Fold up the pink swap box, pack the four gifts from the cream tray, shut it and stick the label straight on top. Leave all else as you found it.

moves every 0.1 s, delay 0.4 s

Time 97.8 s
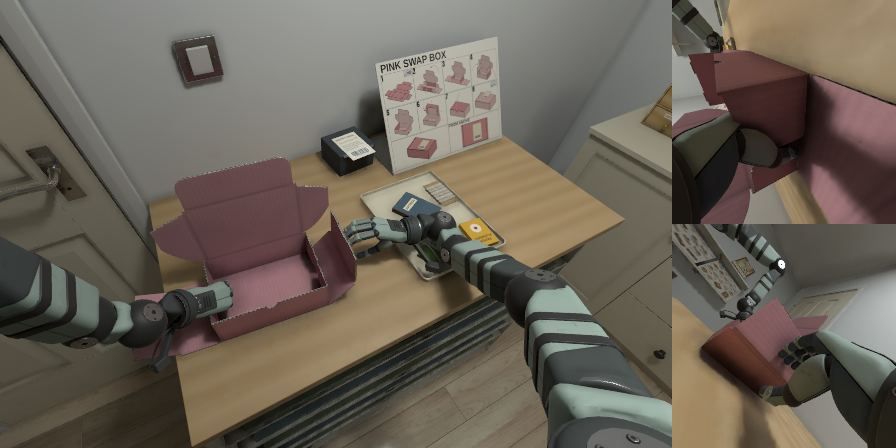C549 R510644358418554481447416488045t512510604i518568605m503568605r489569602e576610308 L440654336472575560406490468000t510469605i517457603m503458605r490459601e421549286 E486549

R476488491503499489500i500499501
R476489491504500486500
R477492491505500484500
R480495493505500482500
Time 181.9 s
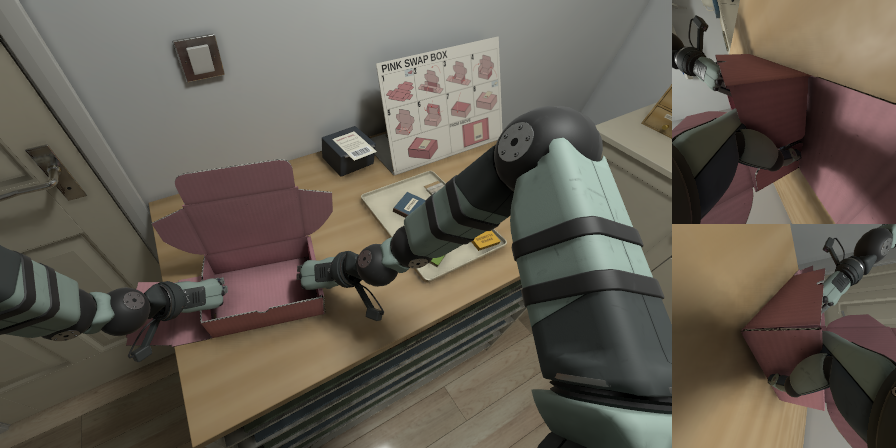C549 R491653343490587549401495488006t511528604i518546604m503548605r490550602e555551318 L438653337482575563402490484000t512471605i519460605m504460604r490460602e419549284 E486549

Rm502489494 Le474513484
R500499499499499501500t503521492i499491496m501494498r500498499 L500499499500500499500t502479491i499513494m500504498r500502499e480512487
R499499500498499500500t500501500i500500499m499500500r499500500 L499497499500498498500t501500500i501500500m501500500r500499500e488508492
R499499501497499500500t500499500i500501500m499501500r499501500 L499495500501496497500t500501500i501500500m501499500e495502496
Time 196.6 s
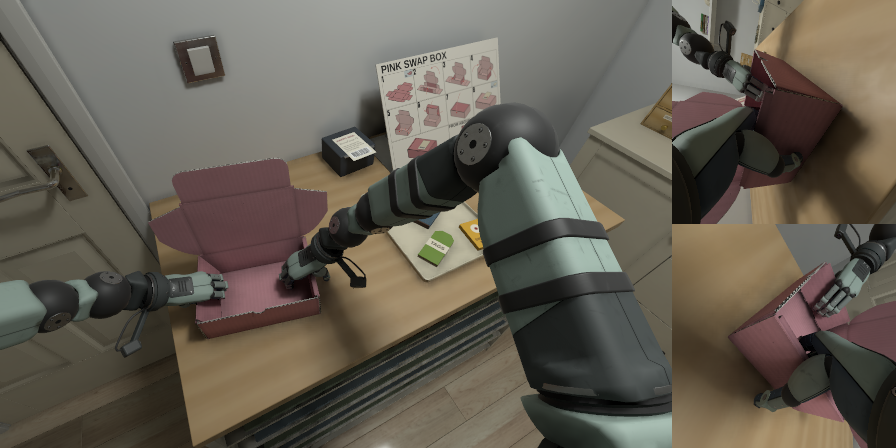C549 R487654345506598519402509482064t513500605i515579605m503576605r490571602e543550317 L437651334498592540404509473023t513476603i517441605m503441605r489443603e390562264 E486549

L498500500503500502500t502484495i499515496m500507498e498503498
L498499501502500502500t502484495i499516495m500507498e498503498
L498499501502499501500t502483494i499516495m501507498e499501499
L498499501502499501500t502482493i499517494m501508497r501503499e499502499
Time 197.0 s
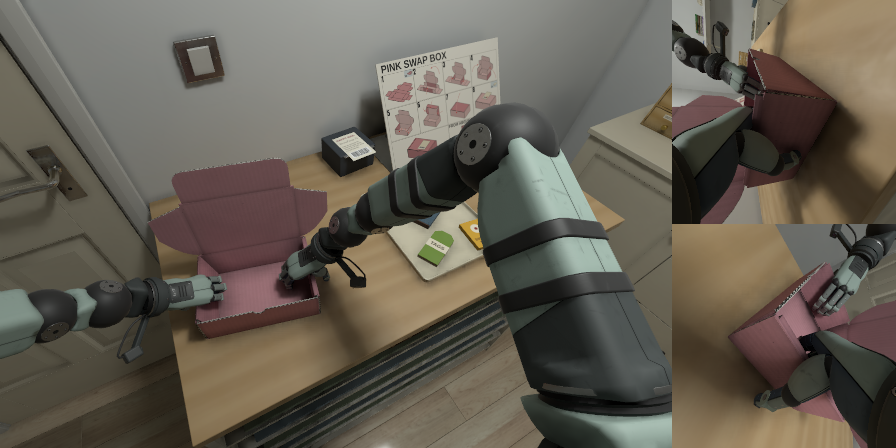C549 R486654345506598519402509482064t513500605i515579605m503576605r490571602e543550317 L436651334493589546404507473018t513473603i518443605m503443605r489444602e389562263 E486549

Rt500499500 Lt502481492i498518494r501504499e500501500
Lt502480492m500509497
Lt502480492i499518493
Lt503478491i500519492m500509496r500504499
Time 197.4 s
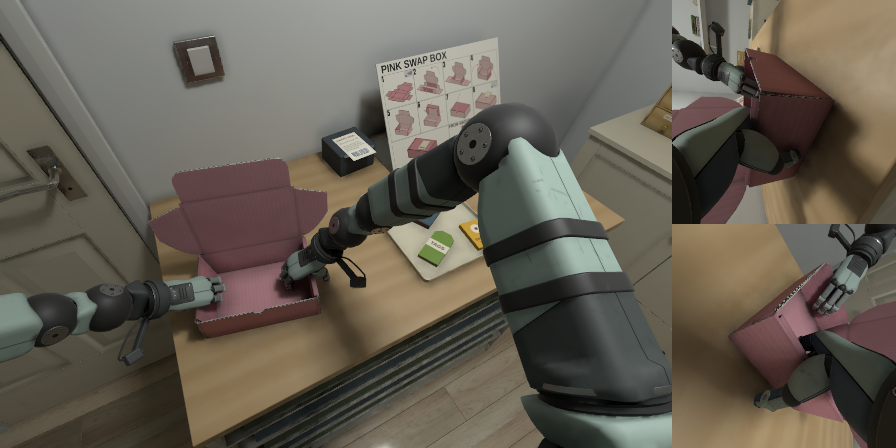C549 R487654344506598519402509482064t513501605i515579605m503576605r490571602e543550317 L436651334491587549404505473015t513471603i518445605m504444605r489445602e388562262 E486549

Lt504477490i499520492m500510496
L500498500
R503508498 Lt504476489i498521492m500511496r500505499
Lt504474488
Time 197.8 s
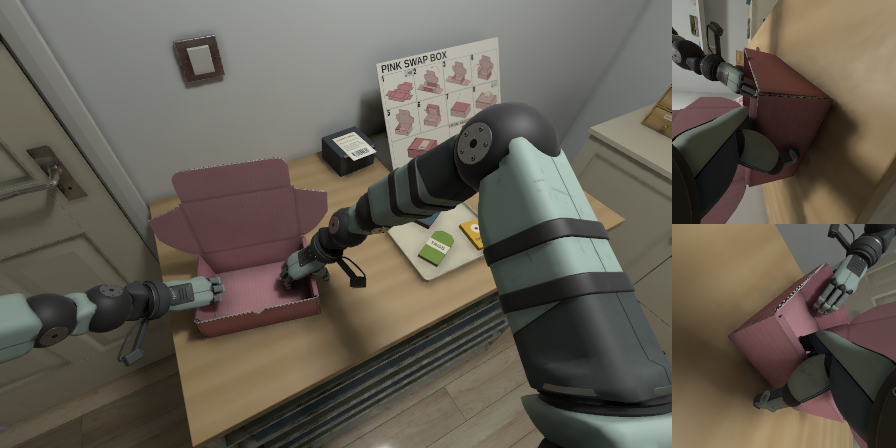C549 R487654344506598519402509482065t513500605i515579605m503576605r490571602e543550317 L436651334491587549404505473012t512471603i518446605m504446605r490446601e388562262 E486549

L500499500t505473487i503521491m501511495
L499502500t505471486i504521491m501511495r501505498
L499504500t506470485i504521490
L500506500
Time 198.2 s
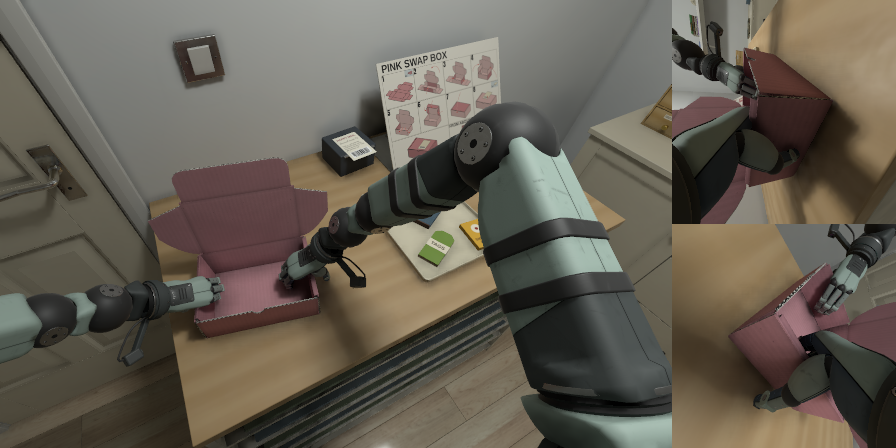C549 R486654344506598519402509482065t513499605i515579605m503576605r490571602e543550317 L436651334491587549404505473010t512470603i513448605m503447605r489447602e388562262 E486549

L500507500t506471484i503521490m501510495r500505499
L501509500
L501510500
L501510499t507469481i500518491
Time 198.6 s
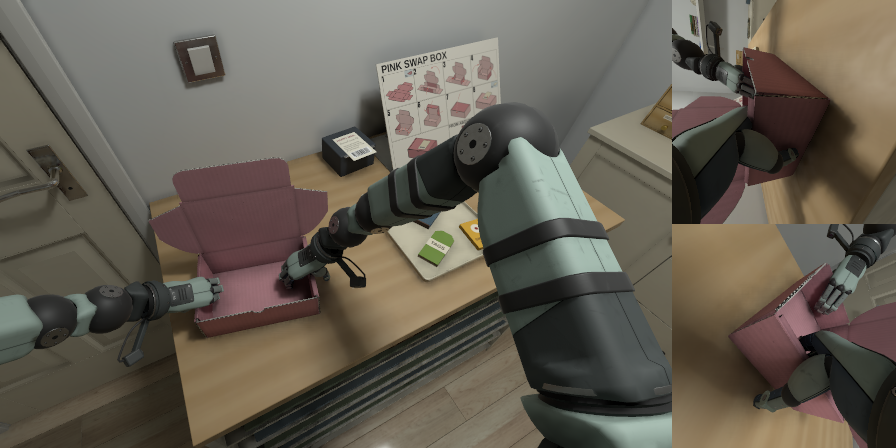C549 R487654345506598519402509482065t513499605i515579605m503576605r490571602e543550317 L435652334491586550404505473006t511468603i514450604m503449604r490448601e388563262 E486549

hold
hold
R502505500500499499500t500503500i503496500m500499500 Lt506472484i499516492m500507496
R501502502501499501500t500507500i503493500m500498500 Lt504479490i499511495m500505498r501503499
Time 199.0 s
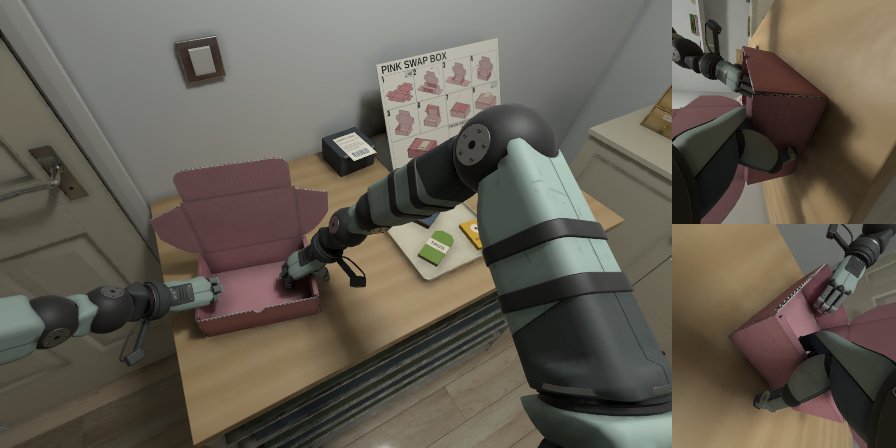C549 R487654345506598519402510482065t513499605i515579605m503576605r490571602e543550318 L435652335490586550404505472004t511468602i517452604m504451604r489450601e388563263 E486549

R500499503501500502500t500508501 Lt504483493i499509497m500503499r500502500
R499497504502500502500t500507500i501494500m500497500r500499500 Lt503486495i500507498m500502499
R500495503503499504500t500506500i500495500m500496500r500497500 L501511499t503488496i500505498r500501500
R501496502505499505500r500497500 L501513499t503490497i500504498m500501499r500502500
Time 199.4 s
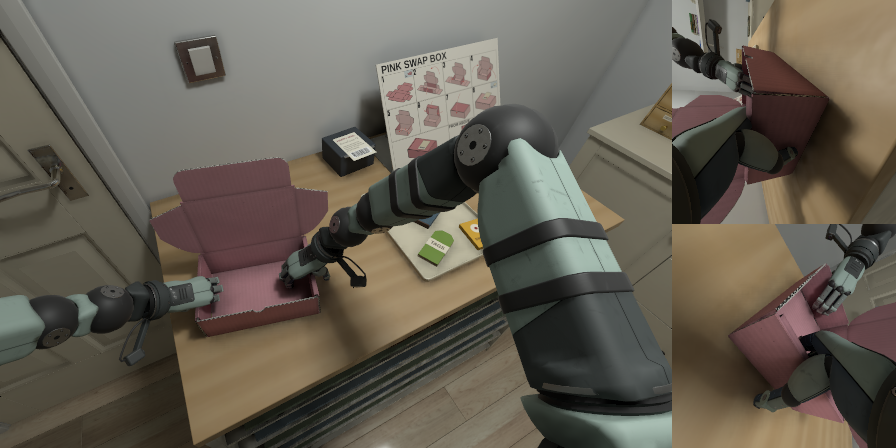C549 R487654346505598519402508481063t513501605i516578605m503576605r490571602e543551318 L435652335490586550404505472004t511467602i518452604m504451604r489449601e388563263 E486549

R503498501506500506500t500505499i500495500m500495500r500495500 L501515499t503491497
R504499500507500507500t500507499i500494500m500495500r500495500 L501516498t503491497i500502499
R504500501507500506500t500499500i500499500m500499500r500499500 L500518498t503491498m500500501
R503501501504500503500t500501500i500497500m500498500r500498500 Lt503491498i500501500
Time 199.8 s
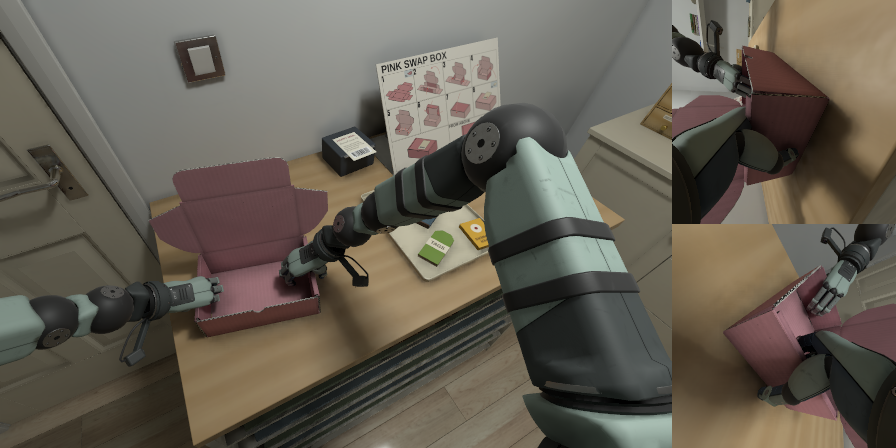C549 R486653347499597523402504481049t513509605i517570605m503572605r490569602e546550318 L435652335491586550404506472005t511469603i517453604m504451604r489450602e388563263 E486549

Rt500503500i500495500m500495500r500495500 Lr500501500
Ri500495500m500495500r500495500 Lt503491497m500499500
Rt500504500i500496500m500495500r500495500 L500500501500500500500
Rt500504500i500496500m500495500r500495500 Lr500501500
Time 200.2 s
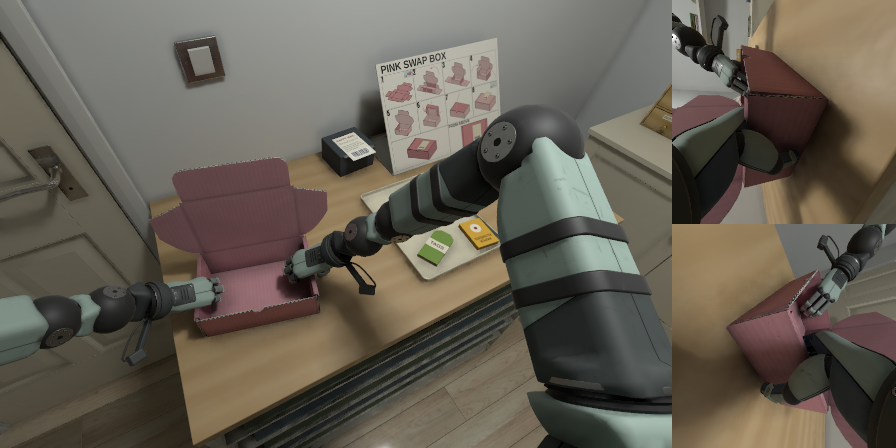C549 R487652347491594532402498481040t513514604i517565605m503568605r490565602e550551319 L435653335491586550404506472007t511471603i517453603m504451603r489451602e388564264 E486549

Rt500504500i500496500m500495500r500495500 Lt503491498i500503499m500501500r501503499
Rt500504500i500496500m500495500r500495500 L501501497
Rt500504500i500496500m500495500r500495500 Lt502491498
Rt500504500i500496500m500495500r500495500 L501502497i500503499m500502499r500503499
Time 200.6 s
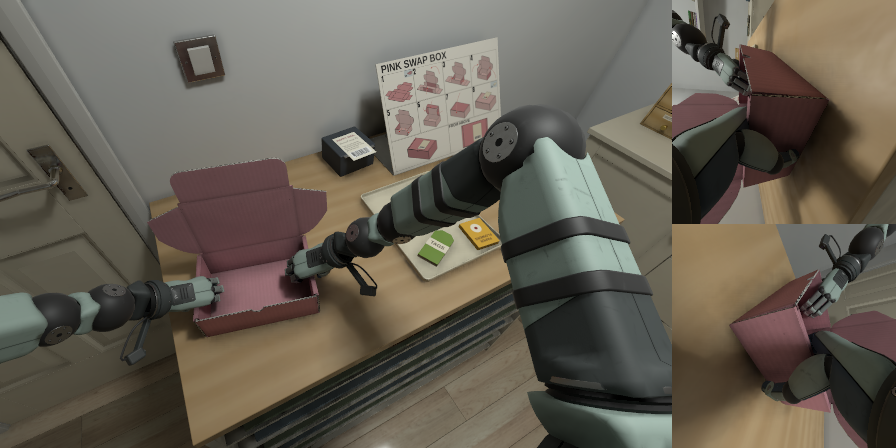C549 R487652347491594533402497481032t513517604i517560605m503562605r490559602e550551318 L435653335490587548404505472007t511471603i517452604m504450604r489450603e389563263 E486549

Rt500504500i500496500m500495500r500495500 Lt502491497i500504499
R501500499501500501500t500504500i500496500m500495500r500495500 L501505496
R502500498502500502500t499504500i500496500m500495500r500495500 L501513494m500501500
R502500497503500503500t499502500i500496500m500495500r500495500 L501519492500501500500
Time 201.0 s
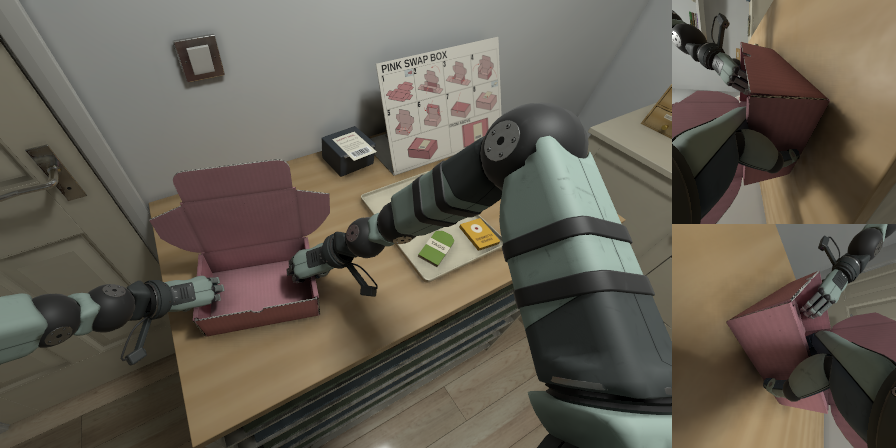C549 R487652346491594533402497481022t513521604i517555605m503556605r490553602e551550317 L436653335491587549404505472006t511470604i517453604m504450604r490450603e389563263 E486549

Rt500499500i500496500m500495500r500495500 L500519492i500502499
Ri500496500m500495500r500496500
Ri500495500m500495500r500500499
Ri500495500m500495500r500501499 L498518492501501501500
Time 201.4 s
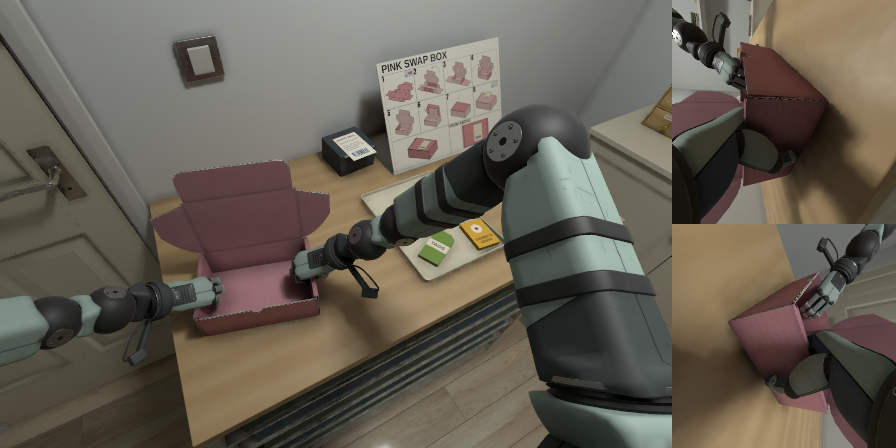C549 R487652346489593535402496481013t512525605i517550605m503550605r490547602e551551318 L436653335491586550404506472006t510471604i518454604m504451604r489451602e389564263 E486549

Rt500502500m500499500r500499499
Rt500507499i500499499m500499499r500499500 L498517493
Rt501511497i500497498m500498498
Rt501512496i500496497m500497497r500499500
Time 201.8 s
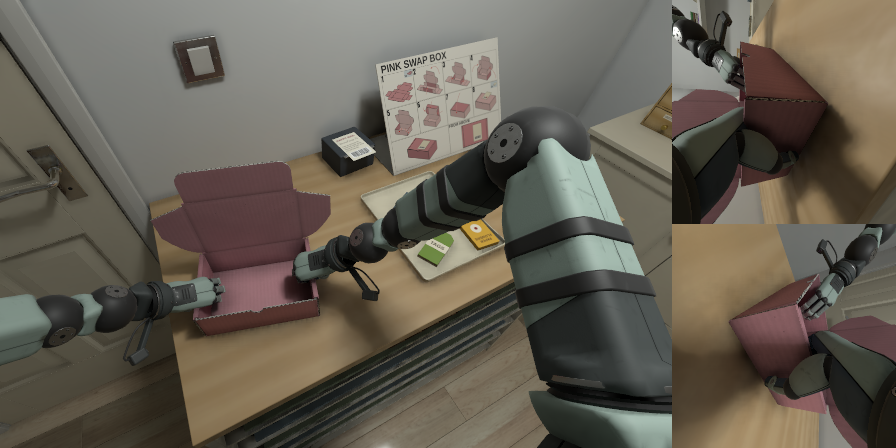C549 R487652346488593536402495481009t513523605i517546605m503545606r490545602e552551319 L436654335491587549404506472006t509471603i518454604m504451604r489451602e389564264 E486549

Rt501513496i500494497m500496498r500498499 Lt505488496i500503499m500501499
Rt501514496i499493497m501495498r501497499 L498518493t505486496i499504499m500502499
L499520493
Ri499493497
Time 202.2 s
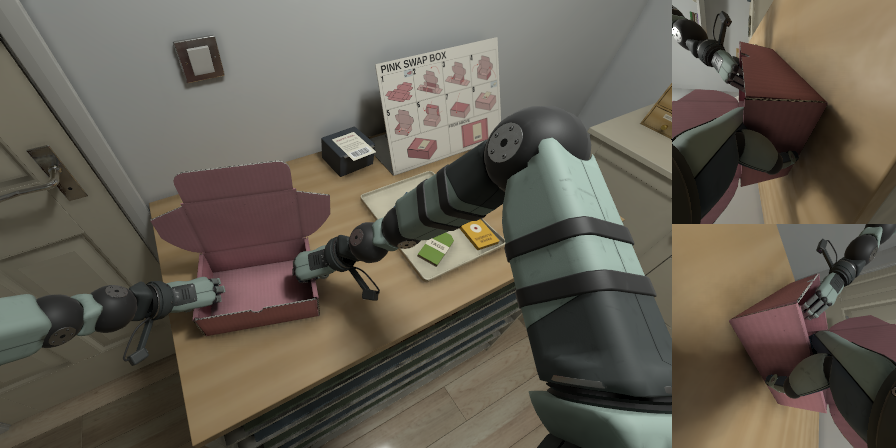C549 R487652346488593536402495481006t513526604i517544605m503545605r489545602e551551318 L436654335491587548404506472006t509471603i518454604m504451604r489451602e389564264 E486549

Rt501514495 L498519493
L499515494
L500510495
L500506496501500500500
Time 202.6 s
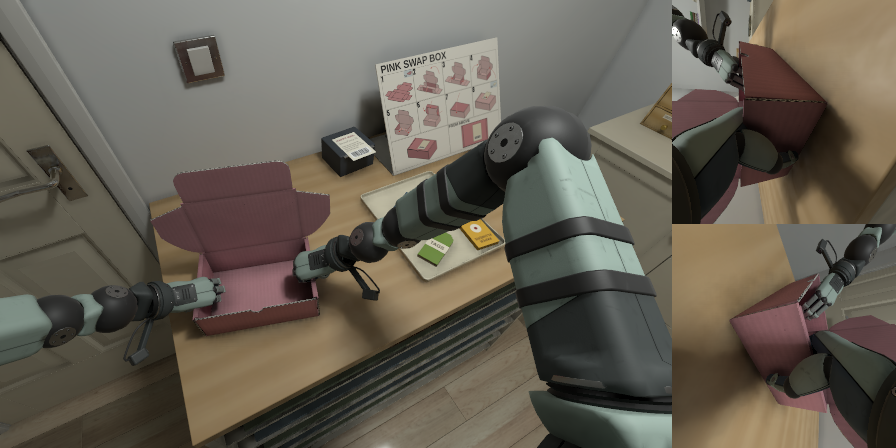C549 R487652346488593536402495481005t513527604i517544604m504544605r490545602e551551319 L436654335491587549404506472006t508471603i517454604m504452604r489451602e389564264 E486549

R500498500 L501502496
R500494499 L501498496
R501491498 L502494497
R505491499 L506491499i500505498
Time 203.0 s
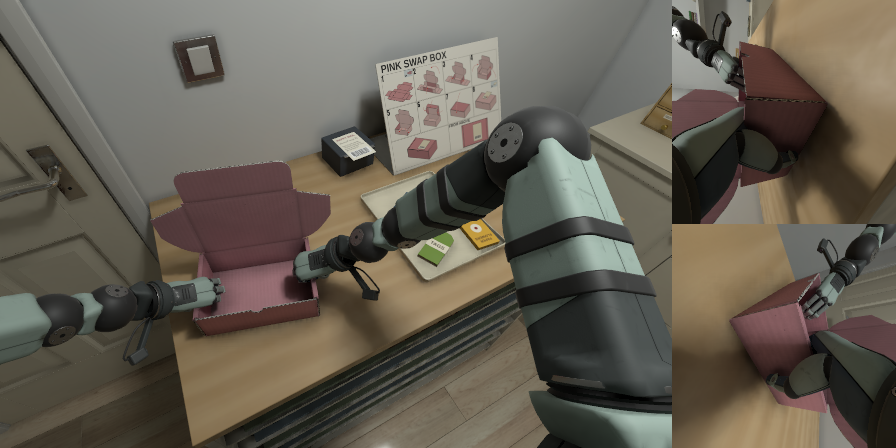C549 R487652346488593536402495481005t513526604i517544604m504544605r490545602e552551318 L436654335491587548404505472005t508471604i517454604m504452604r489451602e389564264 E486549

R509492502500499501500 L511491502502499500500
R514494507500497501500i500494498r500496498 L516493504501498500500
R518496511500497500500 L520494506500497499500
R519496513500497500500 L521495507500497500500
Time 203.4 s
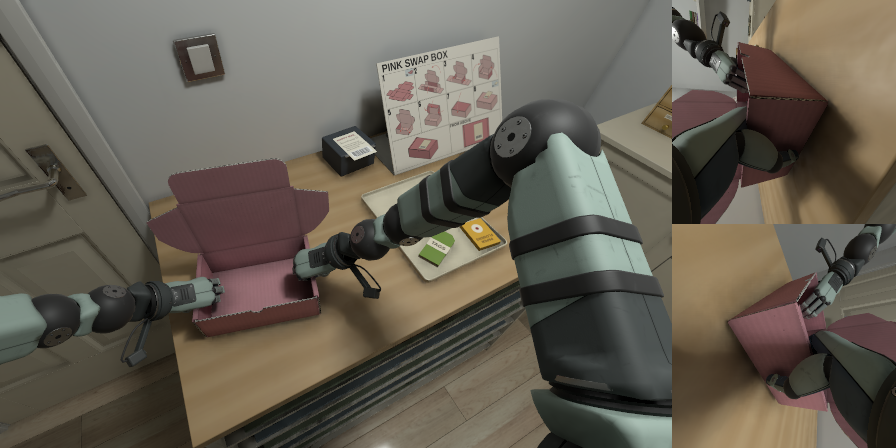C549 R488650345488593536402495481005t513526604i517544604m504544605r490545602e553549317 L436653333491587548404506472006t509470604i517453604m504451604r489451602e389562262 E486549

R517496511500497500500 L519496506501497500500e508502511
R510497505 L512497502t503487496
R503499500
hold
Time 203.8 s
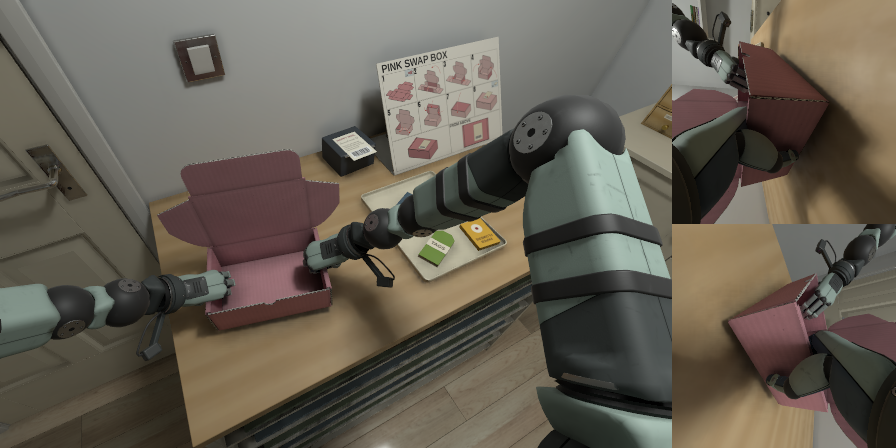C549 R494647349487593535403495477005t513526604i517543605m504544605r490544602e557548316 L443650336490587548405506468006t509470604i517453604m504451604r489451602e391561265 E486549

Rt502516495
B500499501
B501492504
B504479511
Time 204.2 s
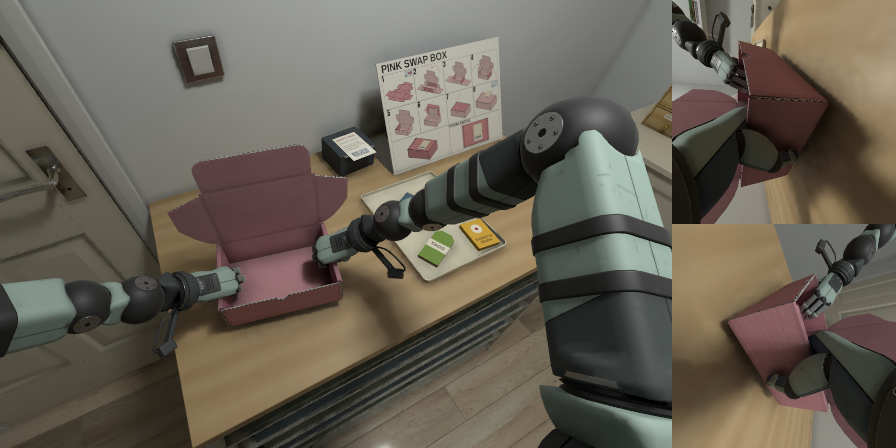C549 R498647352486593535403495475005t513526604i517543605m504544605r490544602e559548316 L447649337488587548406506466006t509470604i517453604m504451604r489451602e393561268 E486549

R503500500 B506466518
B508455524
B510447528
B511443531
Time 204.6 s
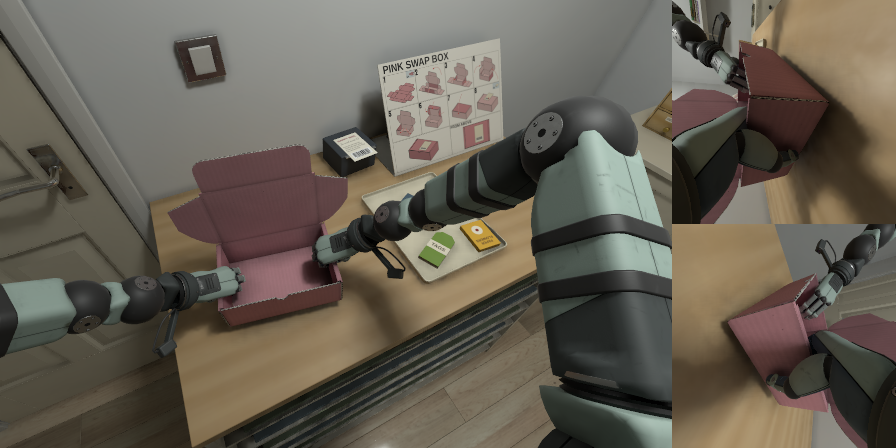C549 R498647352486593535403495475005t513526604i517543605m504544605r490544602e560548316 L447649337489587549406507467006t509470604i517453604m504451604r489451602e394561268 E486549

B511443531
L498500499 B511446530
B509452526
Lt503487495 B507461521
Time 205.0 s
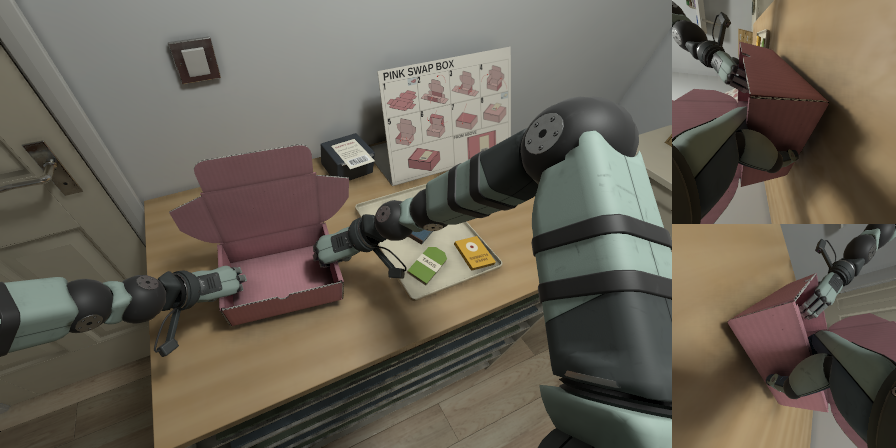C549 R498647352486593535403495475005t513526604i517543605m504544605r490544602e558548314 L447649338488587548406506467006t509470604i517453604m504451604r489451602e391561268 E486549

B505473514
B502487507
hold
hold
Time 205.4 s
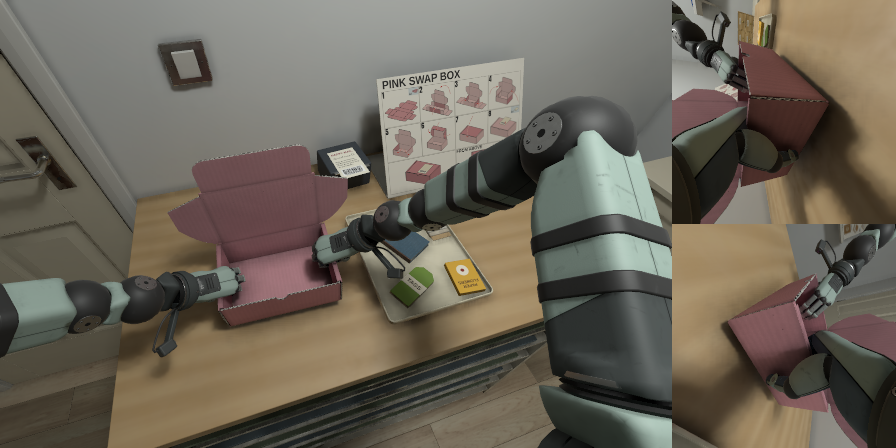C549 R497647351486593535403495475005t513526604i517543605m504544605r490544602e557548314 L446649337488587548406506466006t509470604i517453604m504451604r489451603e391561267 E486549

hold
hold
Lr500503499
hold
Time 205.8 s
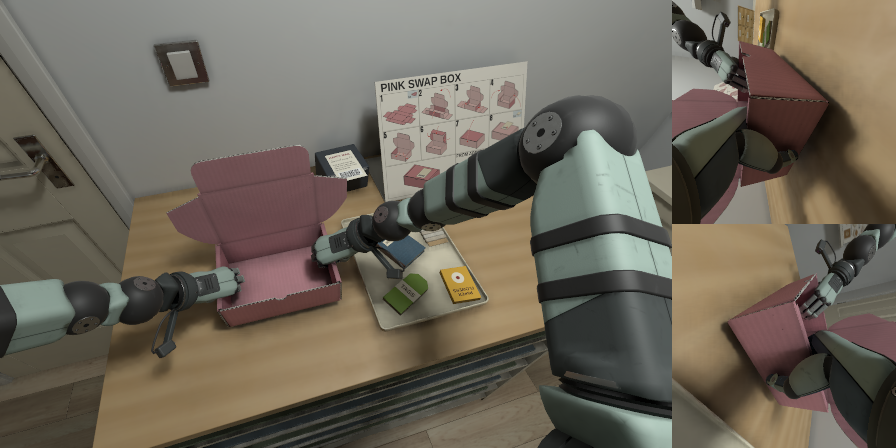C549 R497647351486593535403495475005t513526604i517543605m504544605r490544602e559548316 L446649337488587548406506466005t509470603i517453604m504451604r489451602e392561267 E486549

Lt502487496
hold
Rt503515495i500495498m499496498r501496498 Lr501504499
hold
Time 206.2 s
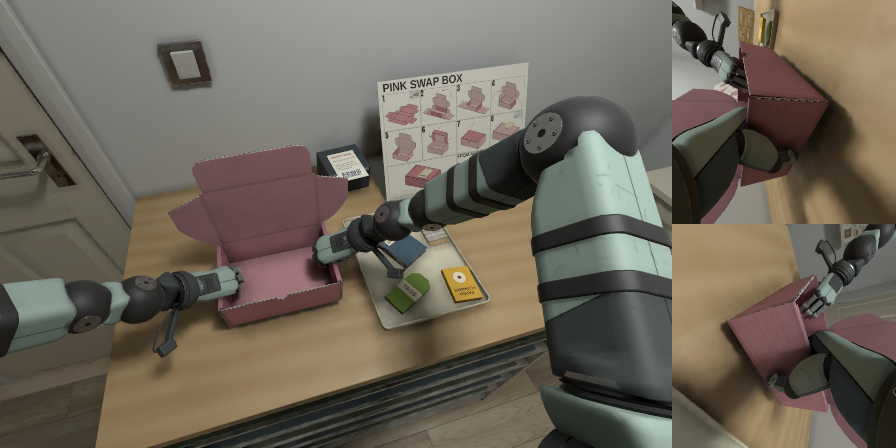C549 R497647352486593535403495475005t513526604i517543605m504544605r490544602e559548316 L447649337489587548406506467005t509470603i517453604m504451604r489451603e393561267 E486549

R500503500 L500503500
R499509501 L499508500
R497512501t502516495i499496498m501497499 L498510500500499500500
R497512501500499500500 L497510500
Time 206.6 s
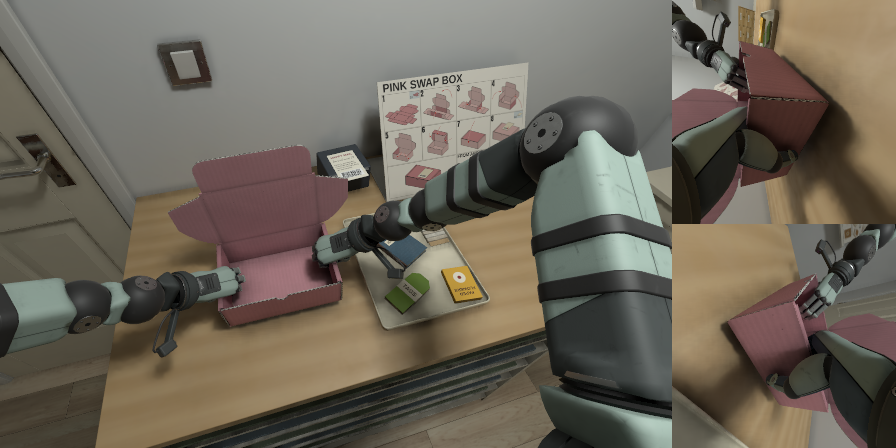C549 R498647352486593535403495475005t513526604i517543605m504544605r490544602e560548316 L447649337489587548406506467006t508470604i517453604m504451604r489451603e393561268 E486549

R498508500 L499507499
R499503499 L500503499500500500500
hold
hold
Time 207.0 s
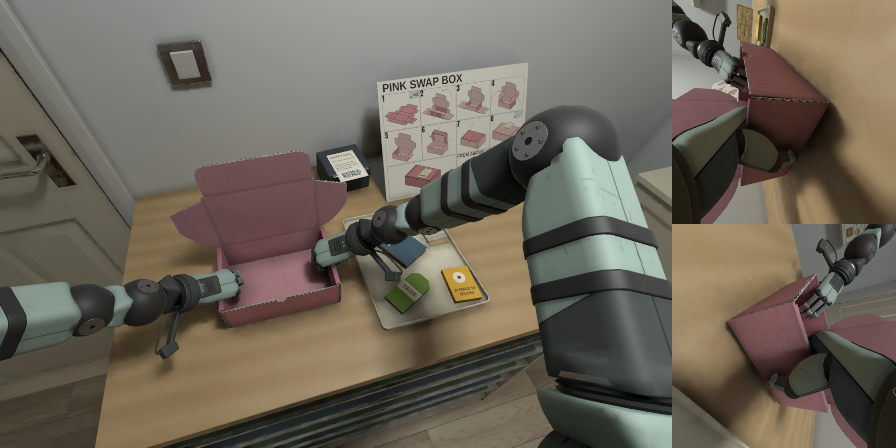C549 R497651352486593535403495474005t513526604i517544605m503544605r490544602e558551317 L446653338488587548406506466006t508470604i517454604m504451604r490451603e394563268 E486549

Rt501514496r500497498 L500501499t503488496
Rt501506498i500498499m500498499r500499499 L500500499t501495498i500502499m500501499r500502499
R500498499t500500499i500501500m500501500r500501500 L500499499t500501500i500499500m500499500r500499500
Rt500499500
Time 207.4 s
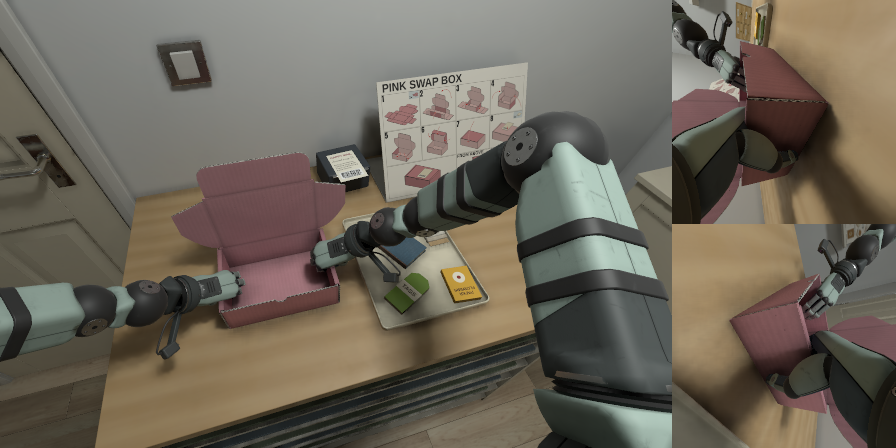C549 R496653353486593535404495474005t513526604i517544604m504544605r490544602e557553318 L446654338488587547406506465006t508471604i517454604m504452604r490451603e394564269 E486549

Ri500501500m500501500r500501500 L500498499i500499500r500499500
Rt501500500i500501500m500501500r500501500 L500496499499500500500t500501500i500499500m500498500r500499500
R501498499t500499500i500502500m500502500r500502500 L499489501492502499500t500501500i500498500m500497500r500498500
R501497499t500495500i500507500m500506500r500507500 L499482503486504498500t501506499i500494500m500494500r500494500
R501489499495501497500t500492500i500511501m500513500r500509500 L499478504483504498500t502508500i500491501m500492501r500491499
R501480500490503493500t500490500i500514501m500513500r500513501 L499477503483504498500t503507500i500491501
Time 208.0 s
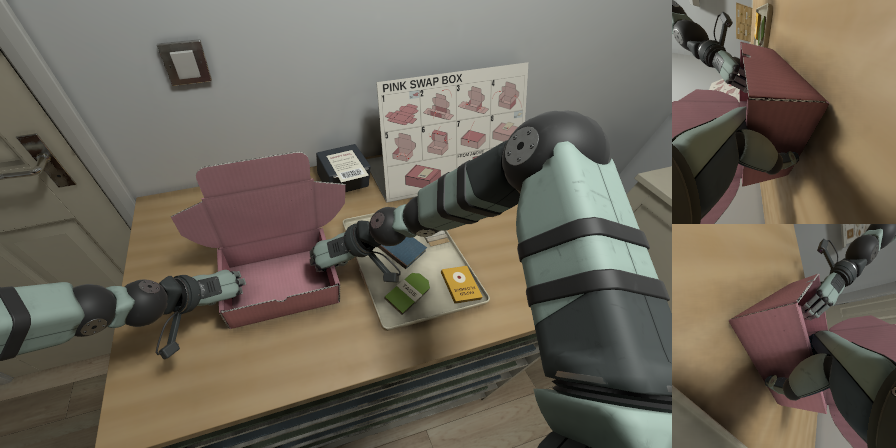C549 R496652353485593535404495474009t513524604i517545605m504545606r490545602e557553318 L446653338488587548406506466009t508473604i517453604m504451604r490450603e394564269 E486549

R501473500489503493500t500490500i500514501m500514500r500511501 L499472501486502498500t503504501m500496501
R501471498490502495500t499489500i500513500m500513500r500512501 L499468498489500497500
R501469497490502497500t500489500i500512500m500513500r500512500 L499468496491498496500i501498500
R504470498491501498500t500488500i500512500m500512500r500513500 L498472494494496495500m499499500
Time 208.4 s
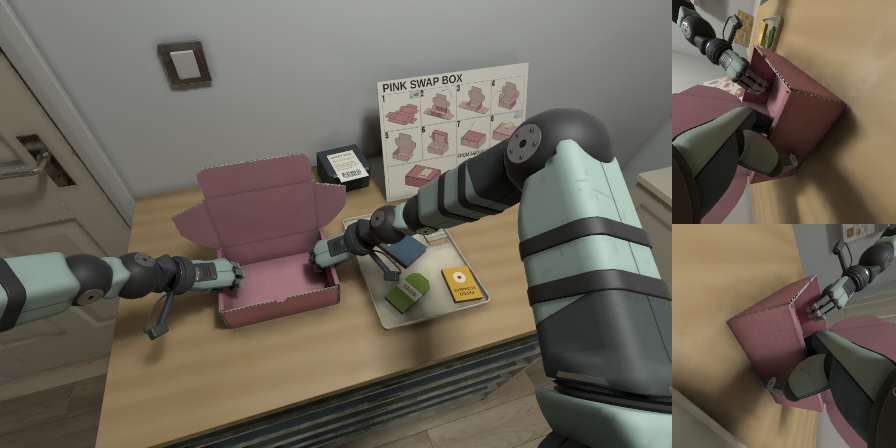C549 R496650352487594532403496475019t513520604i517551605m504551606r490551601e557551317 L445647339492595532405502469019t509477604i517447604m504445604r490444603e397557271 E486549

R516476501494497499500t500488500i500512500m500511500r500514499 L494480491499492492500e483502482
R529485505498492500500t500488500i500511500m500511500r500513500 L491489487503489489500
R540491508501488500500t500489499i500509500m500511500r500513500 L488494485505487488500
R546495510502485501500i500509499m500510500 L488494485505487488500
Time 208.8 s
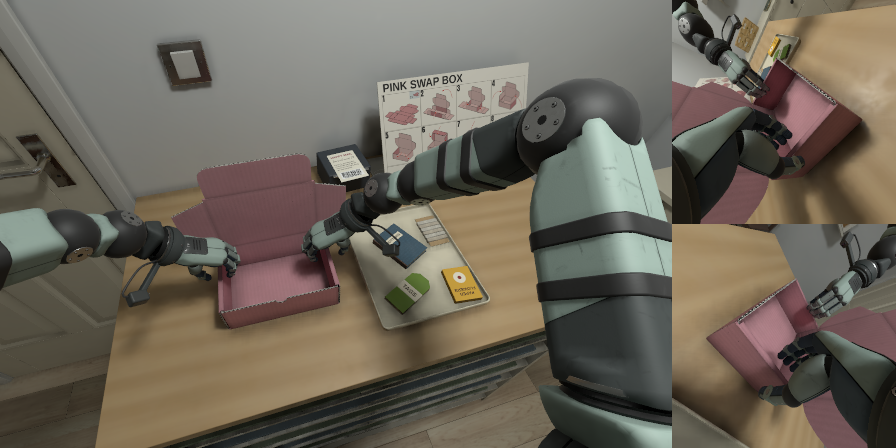C549 R497638352496598517402500479048t513507604i517568606m503568606r490566603e556542314 L445635338497599514405501470028t512481605i517441605m504441605r490440602e400550270 E486549

R547500513502484501500m500507499r500507500 L488494485505487487500
R546504515502484501500 L489494485506487487500
R543507517503484502500 L489494485505487488500
R541511518503483502500 L489494485505487488500
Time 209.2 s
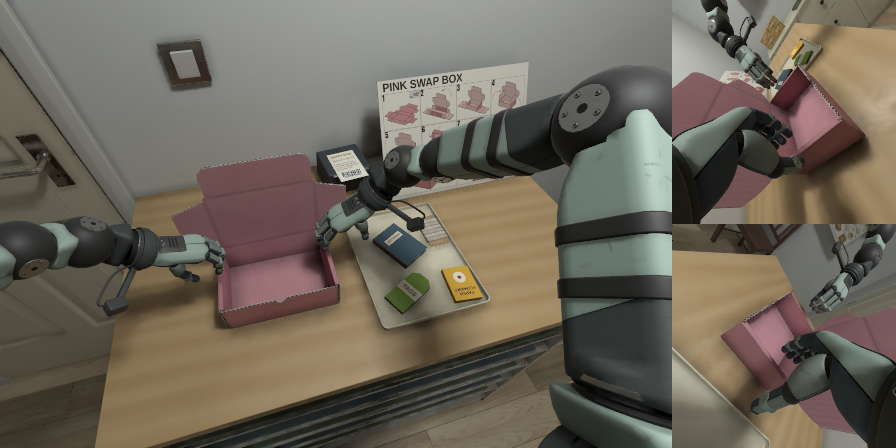C549 R508631354496599512405500469078t513492604i517583606m503582606r490583603e563539311 L442629333509598517412516456029t512481605i518440605m503440605r490440602e390552259 E486549

R532521519503484501500 L489494485506487488500
R522530518503487501500t500501500 L490495486505488488500
R512521511502493500500 L493496491503493492500
R504507503
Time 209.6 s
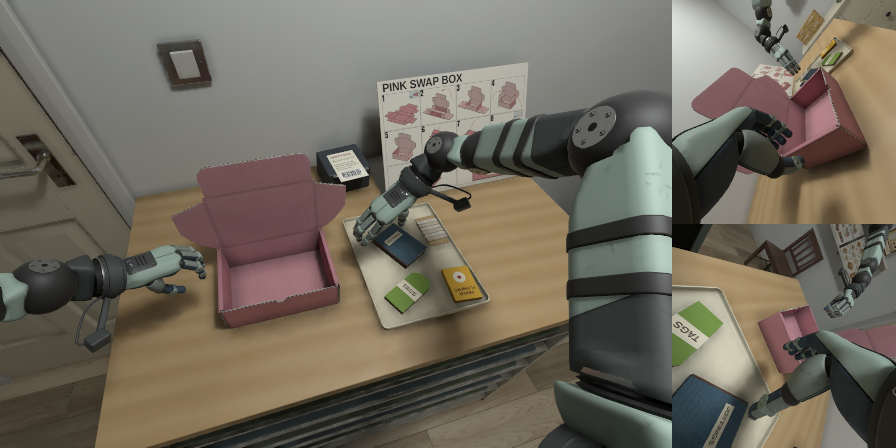C549 R528632361490598514416499446081t513489603i517587605m503589605r490590603e570547314 L436626328523593527427535442029t512481605i518440605m503440605r490440602e380559243 E486549

L501499498500500500500
L501500499
hold
hold
